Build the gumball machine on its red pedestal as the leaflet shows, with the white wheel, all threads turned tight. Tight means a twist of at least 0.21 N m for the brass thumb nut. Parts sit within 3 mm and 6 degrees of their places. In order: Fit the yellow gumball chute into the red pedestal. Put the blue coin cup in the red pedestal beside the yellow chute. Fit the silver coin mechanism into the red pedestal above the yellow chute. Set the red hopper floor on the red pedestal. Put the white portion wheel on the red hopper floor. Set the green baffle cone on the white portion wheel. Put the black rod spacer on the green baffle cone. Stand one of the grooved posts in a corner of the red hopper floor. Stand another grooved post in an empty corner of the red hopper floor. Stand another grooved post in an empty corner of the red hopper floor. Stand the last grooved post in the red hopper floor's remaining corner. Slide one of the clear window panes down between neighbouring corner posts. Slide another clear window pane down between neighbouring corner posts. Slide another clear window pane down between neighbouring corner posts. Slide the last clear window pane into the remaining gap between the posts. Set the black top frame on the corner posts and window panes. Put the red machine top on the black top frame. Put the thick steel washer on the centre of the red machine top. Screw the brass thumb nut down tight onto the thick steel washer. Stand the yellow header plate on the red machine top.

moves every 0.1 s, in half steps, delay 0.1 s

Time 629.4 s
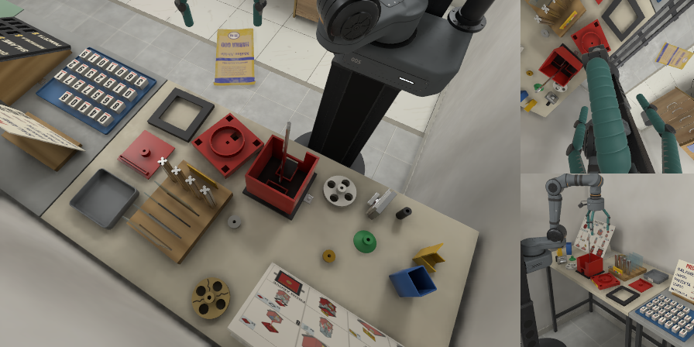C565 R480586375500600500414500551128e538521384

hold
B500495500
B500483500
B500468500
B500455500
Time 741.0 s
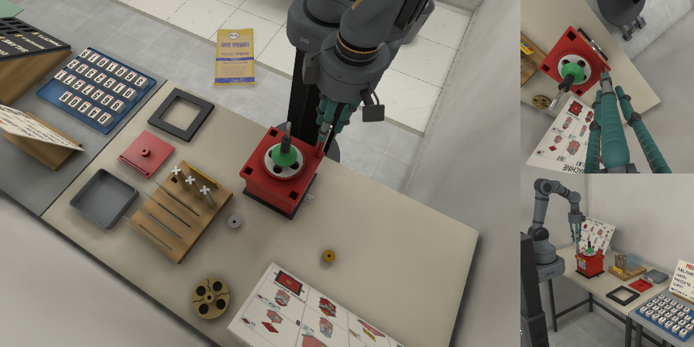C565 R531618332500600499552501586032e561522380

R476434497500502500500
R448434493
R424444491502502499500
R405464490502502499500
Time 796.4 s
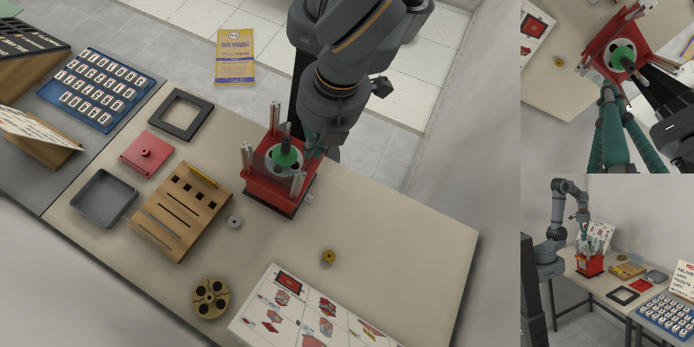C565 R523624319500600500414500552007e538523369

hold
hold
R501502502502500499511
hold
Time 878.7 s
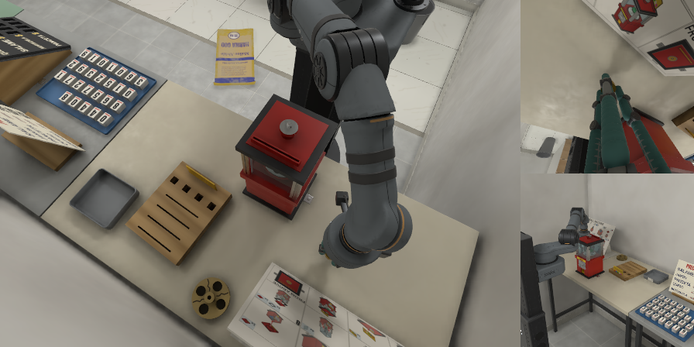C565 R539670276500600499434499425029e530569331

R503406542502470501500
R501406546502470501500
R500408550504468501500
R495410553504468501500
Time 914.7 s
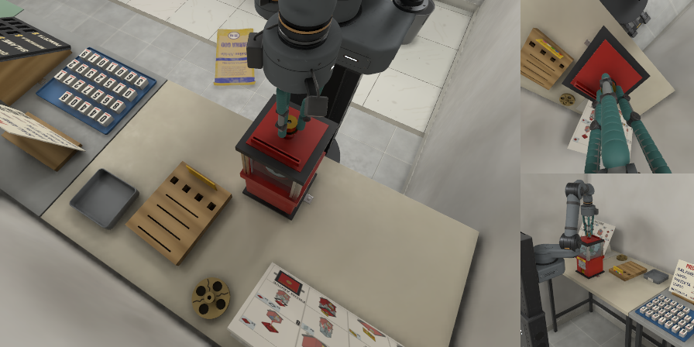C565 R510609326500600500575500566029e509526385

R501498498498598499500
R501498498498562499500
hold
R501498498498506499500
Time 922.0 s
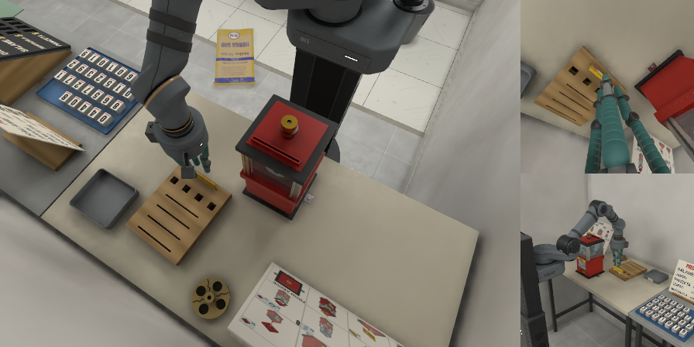C565 R455663328500600500558500581026e478553369

R499540498
R500532500
R500524500
R500512500
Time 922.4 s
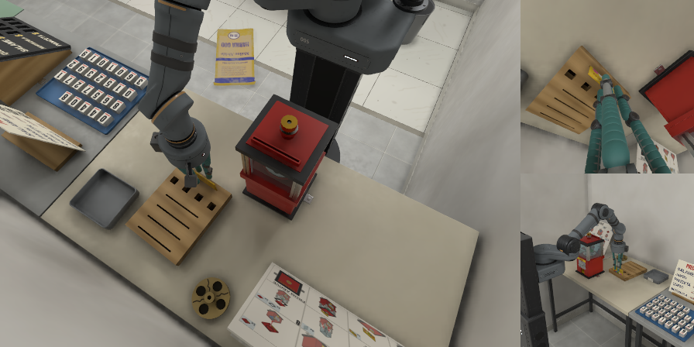C565 R455671328500600500558500581026e477557366

hold
hold
R500500500500500500474
hold
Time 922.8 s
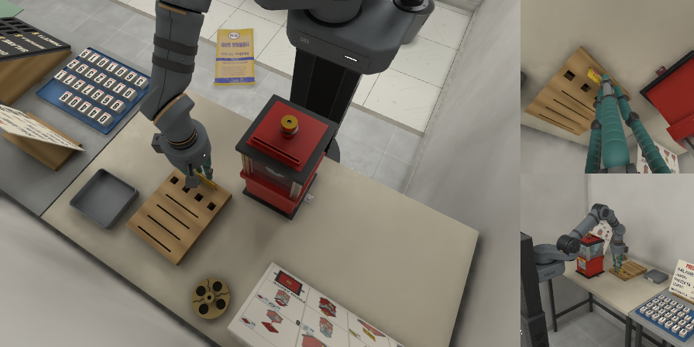C565 R455671328500600500558500581026e477558366

hold
hold
hold
hold
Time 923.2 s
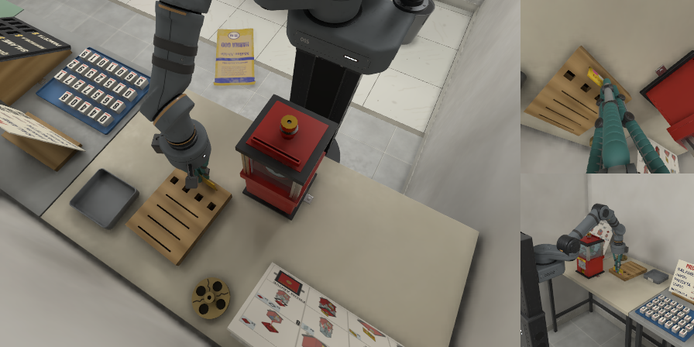C565 R455671328500600500558500581008e477558366

hold
hold
hold
hold
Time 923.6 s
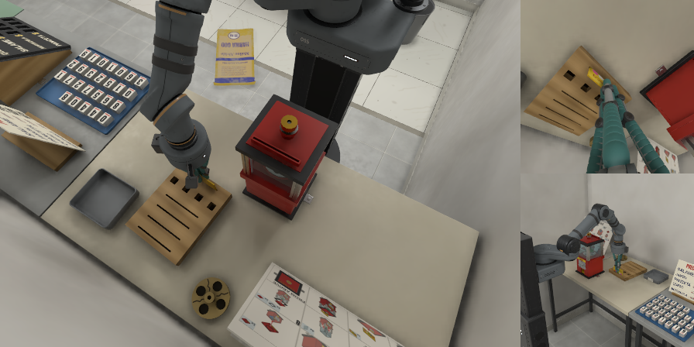C565 R455671328500600500558500581007e477558366

R500478500
R500456500
R503438497
R507428490502498501500
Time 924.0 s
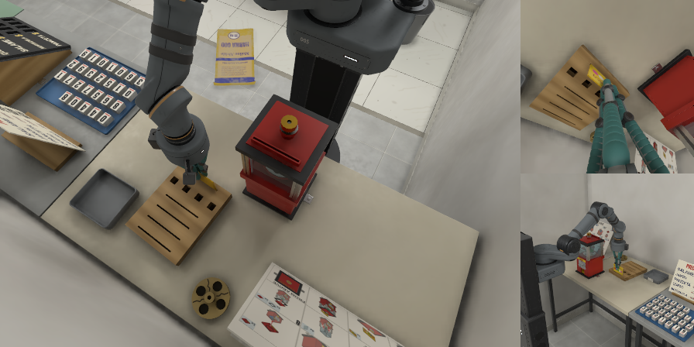C565 R455663328500600499559501581007e478552369

R515420477
R524414467503498503500
R531412465
R537414465
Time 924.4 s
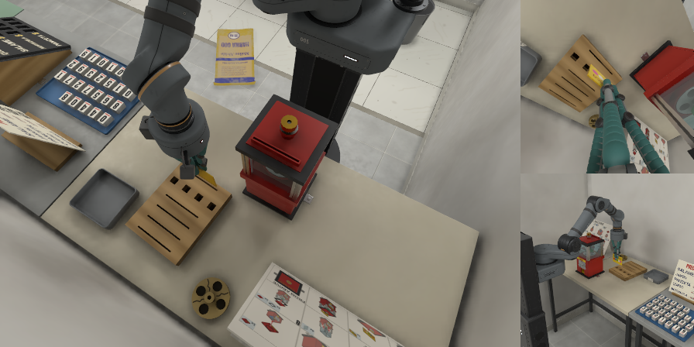C565 R460644321498600500557501582007e485544369

R541416466502498501500
R545418467503498503500
R550418469
R553418474502498501500
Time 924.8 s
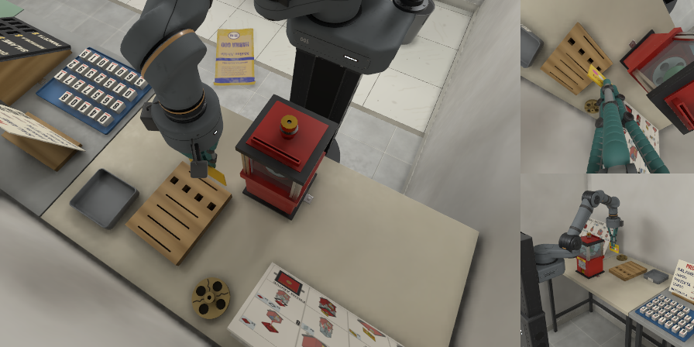C565 R470625314497600501556501583007e493538367

R556420478502498501500
R558422485503498503500
R565424491
R569426497
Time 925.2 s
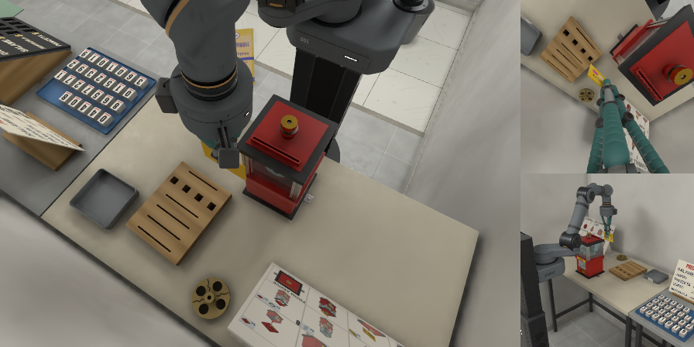C565 R483607311495600502555501583007e501533367

R571432506504498501500
R575442515
R573466523e529486521
R565492529501500502500e522490525
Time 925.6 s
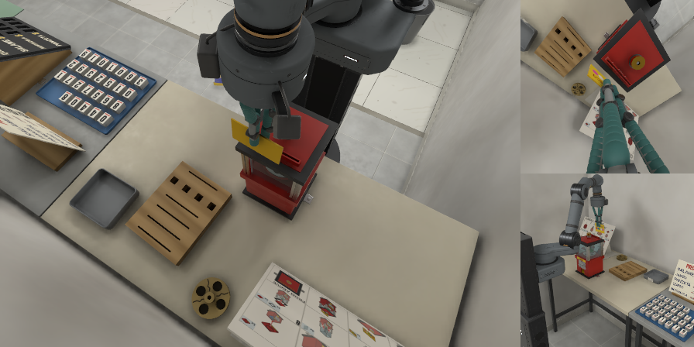C565 R501595314494600503554501584007e510529370

R540516522
R518528511502498499500
R506522502
hold
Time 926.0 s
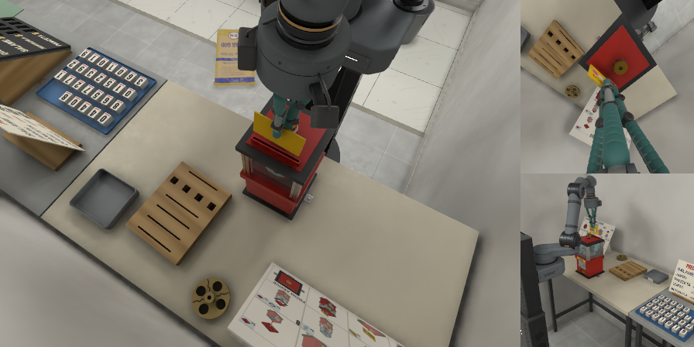C565 R505599317494600505554500584007e511528372

R500500500
hold
hold
hold
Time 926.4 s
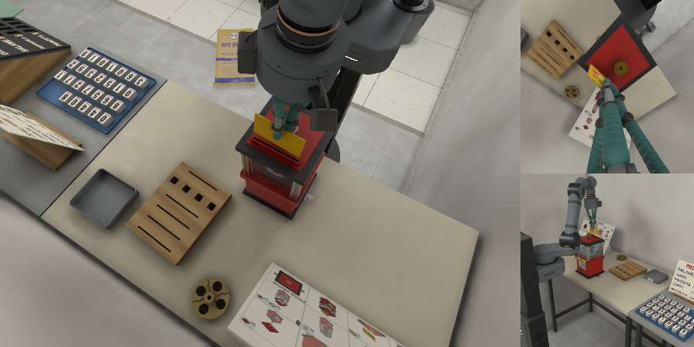C565 R505599317494600504554500584007e511528372

hold
hold
hold
R499506498499500502500
R497512495
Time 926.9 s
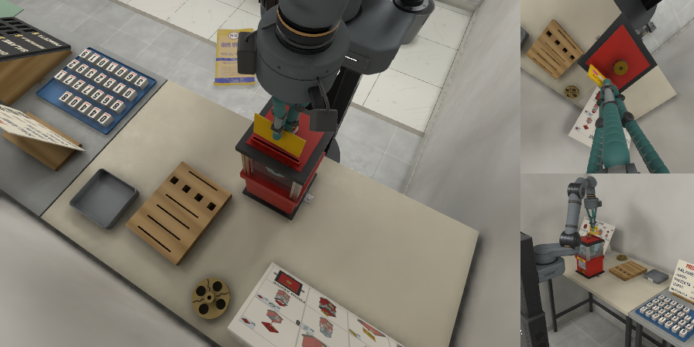C565 R505599316493600504554500584007e511528372

R497510497499502502500
R498508499
R502506501498500499500
R502506499
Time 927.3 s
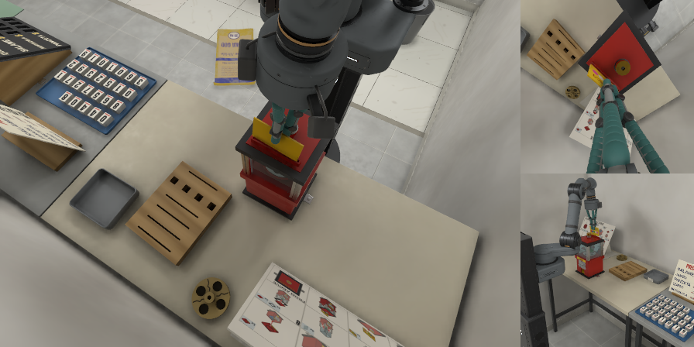C565 R505602316493600504554501584007e511528372

R505504497
R505502495
R503502497497500495500
R500504500494500490500
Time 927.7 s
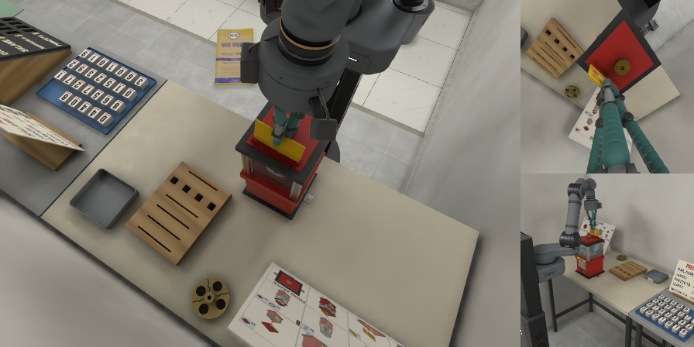C565 R505602316494600503554501584007e511528372

R498506501493500490500
R498504501494500492500
R499502502497500495500
hold
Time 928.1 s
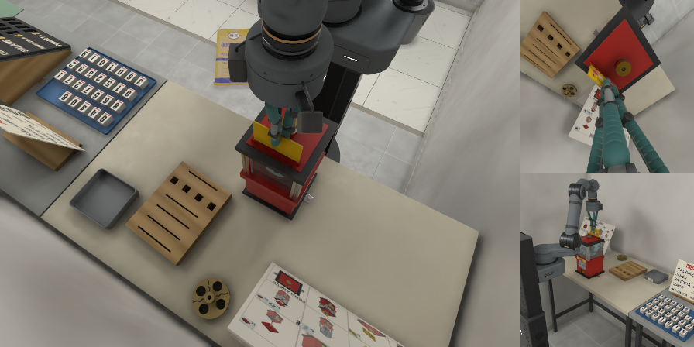C565 R504603316500600499554501584007e508528376

hold
R500506500
R499510502
R499512502
R498510501
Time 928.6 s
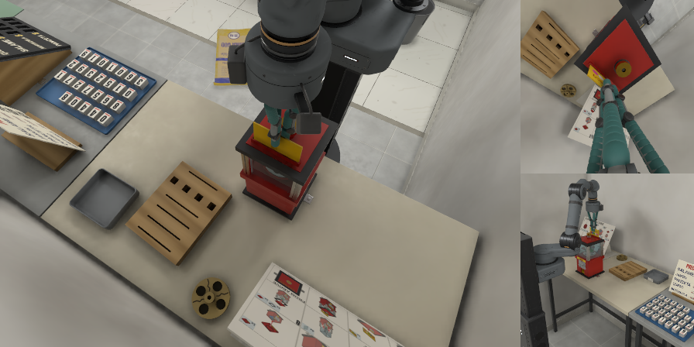C565 R504605316500600499554501584007e508528376

hold
hold
R498506499500500500519
hold
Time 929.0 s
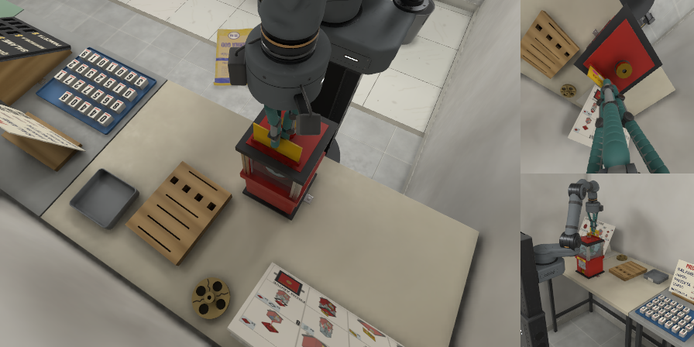C565 R504605316500600499554501584007e508528376

hold
hold
R500498500
hold
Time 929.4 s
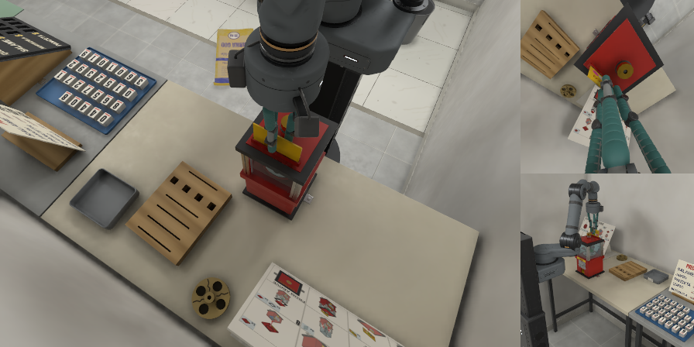C565 R504606316500600499554501584026e508528376

R500496500
R500478500
R501456502500500500540
R506440510500500500540
